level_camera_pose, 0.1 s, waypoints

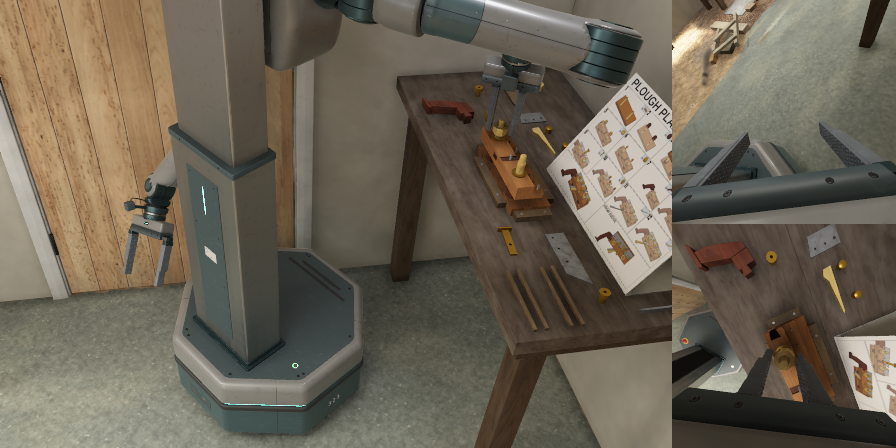R 426 930 1379, 0 100 -1, 92 0 -38, 43. L -498 1454 1354, -18 77 -61, -79 26 56, 128. Base. Camera 1845, 2 67 74, 100 -3 0
R606733595500600499592500462043 L376863588482577439421526556128 B500500500

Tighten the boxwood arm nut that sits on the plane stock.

R606732595500600499597500523043 L375863588482578440421526556128
